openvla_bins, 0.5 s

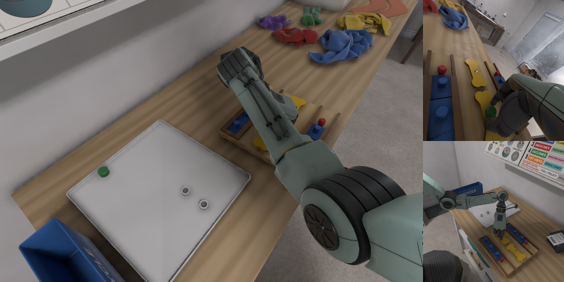R 183 -37 683, 3 63 78, 100 -8 3, 18, tips 17 31 149, 22 83 151, 8 54 85, -13 50 74. Base. Camera 573, -3 -63 -78

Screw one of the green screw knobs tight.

128 128 128 128 128 128 0 123 142 127 134 115 127 128 128 128 128 128 128 128 128 128
